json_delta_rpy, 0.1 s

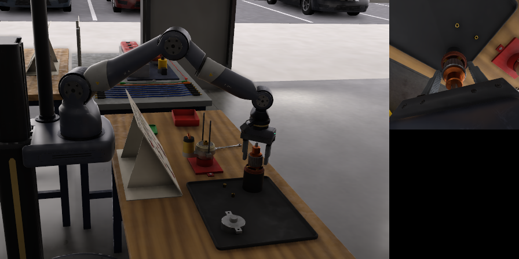R 643 -214 121, 0 1 -100, -77 64 1, 66. Base. Camera 40 -1538 783, 26 90 -36, 97 -26 4

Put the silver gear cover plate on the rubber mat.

{"arm": {"position": {"x": 0.4, "y": -0.9, "z": 15.1}}}
